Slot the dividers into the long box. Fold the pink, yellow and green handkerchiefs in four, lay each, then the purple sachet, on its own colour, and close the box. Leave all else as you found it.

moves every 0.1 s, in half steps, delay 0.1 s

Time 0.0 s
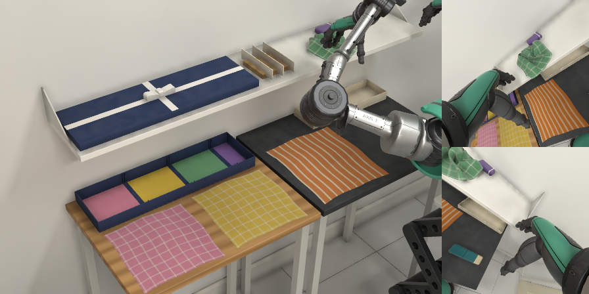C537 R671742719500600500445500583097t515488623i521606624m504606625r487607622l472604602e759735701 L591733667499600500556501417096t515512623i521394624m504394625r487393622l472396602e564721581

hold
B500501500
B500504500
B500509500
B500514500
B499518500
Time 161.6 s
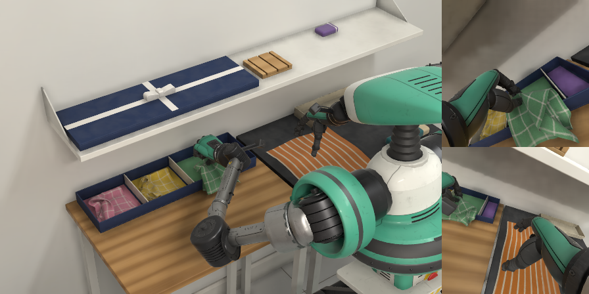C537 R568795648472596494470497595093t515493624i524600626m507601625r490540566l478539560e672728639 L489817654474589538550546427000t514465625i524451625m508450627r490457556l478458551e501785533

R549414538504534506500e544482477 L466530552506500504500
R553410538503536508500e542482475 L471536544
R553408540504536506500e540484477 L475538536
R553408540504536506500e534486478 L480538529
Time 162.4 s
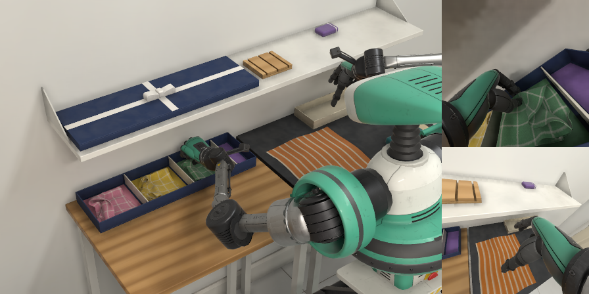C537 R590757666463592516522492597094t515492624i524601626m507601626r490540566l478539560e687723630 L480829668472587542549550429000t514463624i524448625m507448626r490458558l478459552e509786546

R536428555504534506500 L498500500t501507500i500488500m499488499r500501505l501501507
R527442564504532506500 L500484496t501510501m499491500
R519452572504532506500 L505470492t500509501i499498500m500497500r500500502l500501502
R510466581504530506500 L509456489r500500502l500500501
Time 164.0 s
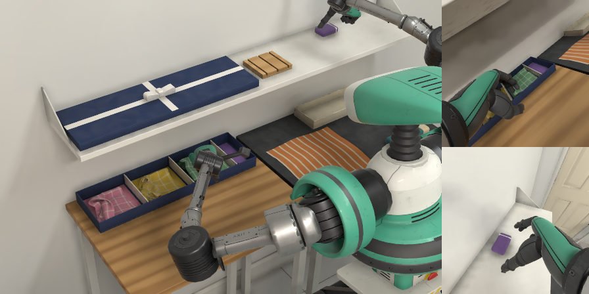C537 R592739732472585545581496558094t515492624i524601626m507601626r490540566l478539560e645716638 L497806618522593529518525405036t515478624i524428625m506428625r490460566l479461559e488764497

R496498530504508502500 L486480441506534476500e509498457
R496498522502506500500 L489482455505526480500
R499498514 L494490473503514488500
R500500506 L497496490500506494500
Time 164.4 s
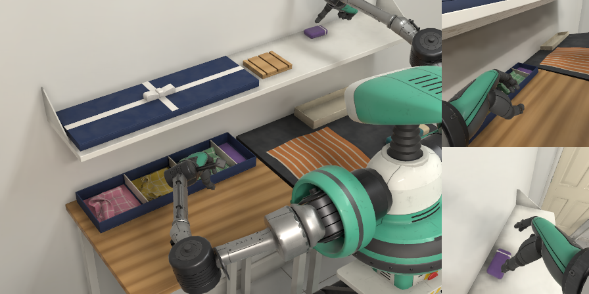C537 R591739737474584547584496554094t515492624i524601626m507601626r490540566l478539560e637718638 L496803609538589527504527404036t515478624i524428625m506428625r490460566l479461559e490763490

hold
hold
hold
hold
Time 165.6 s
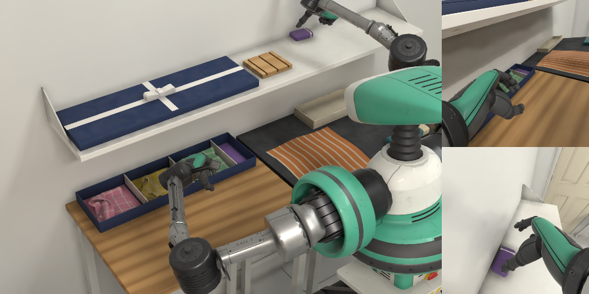C537 R574743732474584548585496553094t515492624i524601626m507601626r490540566l478539560e622721634 L495802608540588526503527404036t515478624i524428625m506428625r490460566l479461559e490764490

R486538503
R494538504
R498528502
R500518500
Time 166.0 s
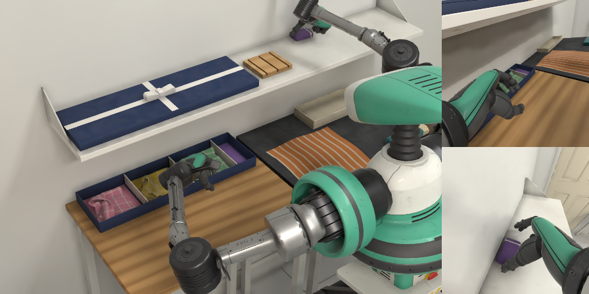C537 R572750733474583548585496553095t516492624i524601626m507601626r490540566l478539560e621724635 L496802608540588526503527404036t515478624i524428625m506428625r490460566l479461559e490764490

R500508500
hold
R500500500
Rt500502500i500498500m500498500
Rt500505500i500496500m500496500
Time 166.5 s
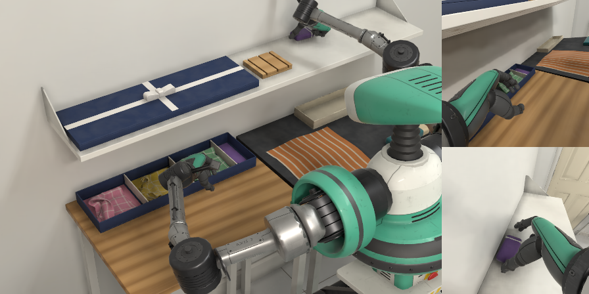C537 R572751733474583548585496553094t516493624i524601626m507601626r490540566l478539560e621725635 L496802608540588526503527404036t515478624i524428625m506428625r490460566l479461559e490764490

Rm500496500
Rt499504500i500497500m500496500
Rt499505500i500497500m500496500
Ri500497500m500495500
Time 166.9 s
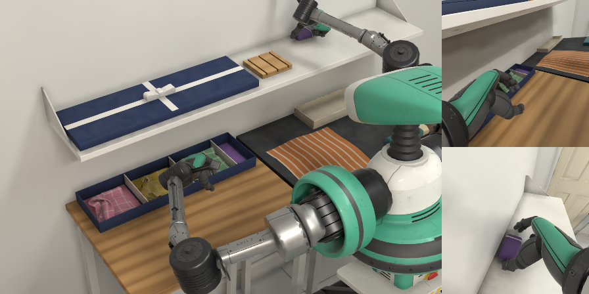C537 R572751733474584548585496553083t515498625i524596626m506596626r490540566l478539560e621725635 L496802608540588526503527404036t515478624i524428625m506428625r490460566l479461559e490764490

Rt500504500i500497500m500495500
Rt500504500i500497500m500495500
Rt500504500i500497500m500495500
Rt500504500i500497500m500495500
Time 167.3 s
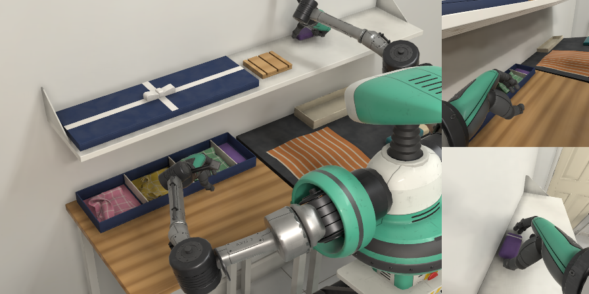C537 R572751733474584548585496553073t515504625i524592626m506590626r490540566l478539560e621725635 L496802608540588526503527404036t515478624i524428625m506428625r490460566l479461559e490764490

Rt500504500i500497500m500495500
Rt500504500i500497500m500495500
Rt500499500i500497500m500500499
Ri500497500m500501500
Ri500497500
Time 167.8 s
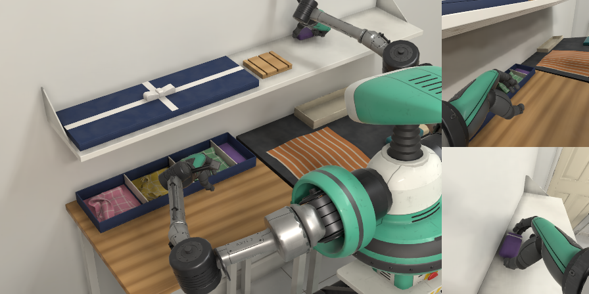C537 R572751733474583548585496553069t515504624i524587626m506588625r490540566l478539560e621725635 L496802608540588526503527404036t515478624i524428625m506428625r490460566l479461559e490764490

Ri500497500
Ri500501500
Rt500505500i500500499m500498499r500500499l501500499
Rt501508500i500498500m500496499r500500497l501500497
hold
Rt500508500i500496500m500495500r500500497
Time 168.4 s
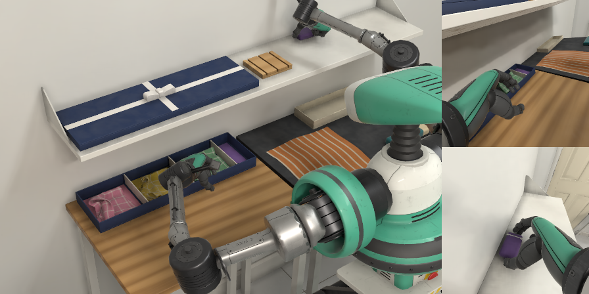C537 R572751733474583548585496553067t515506624i524587626m506587625r490540563l479539557e621725635 L496802608540588526503527404036t515478624i524428625m506428625r490460566l479461559e490764490

Rr500500497l500500498
Rl500500498
Rr500500497l500500498
R502496498r500500497l501501498
R502488496
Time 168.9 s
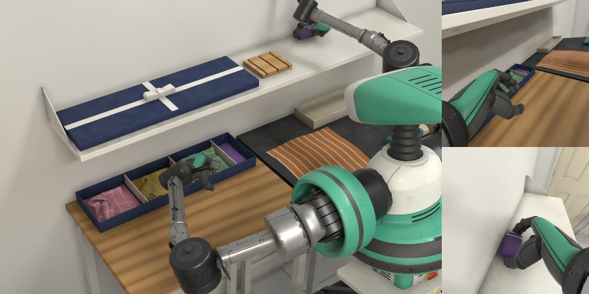C537 R572751733474584548585496553066t515506624i524586625m506587625r490540560l479540554e622725635 L496802608540588526503527404036t515478624i524428625m506428625r490460566l479461559e490764490

R507476488498498500500
R510464477496496500500r500501499l500501499
R517458459490492503500
R525462436482484505500
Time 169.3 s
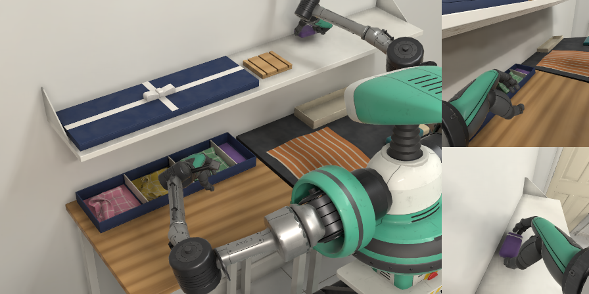C537 R573745728472585545583498555066t515506624i524586625m506587625r490541558l479541553e628720636 L495802609540588526503527404036t515478624i524428625m506428625r490460566l479461559e490764490

R532472414471476508500r500501499l500500499
R536480394463468509500
R537486382457464509500
R537488378455462509500
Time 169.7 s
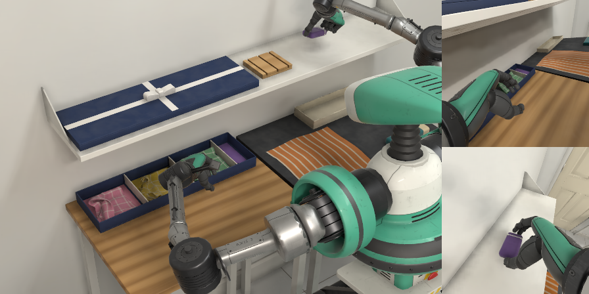C537 R579741711462589524573513567066t515506624i524586625m506587625r490542558l478541552e651714637 L496802608540588526503527404036t515478624i524428625m506428625r490460566l479461559e490764490

R533494378457462509500
R529500380461460507500e579510490
R521512381473456506500e577518488
R511528384487452507500e577524486
